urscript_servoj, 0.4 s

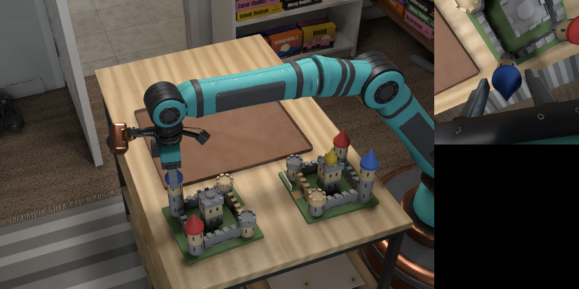R joints -2 31 56 0 93 12, 956 39 147, 0 0 -100, 17 99 0, 58. Camera 1100 1084 1165, -18 -73 -66, -96 27 -4
servoj([-0.0431, 0.5442, 0.9788, 0.0000, 1.6147, 0.2163])
rq_move(122)

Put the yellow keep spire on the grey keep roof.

servoj([-0.0428, 0.5526, 0.9232, 0.0000, 1.6616, 0.2150])
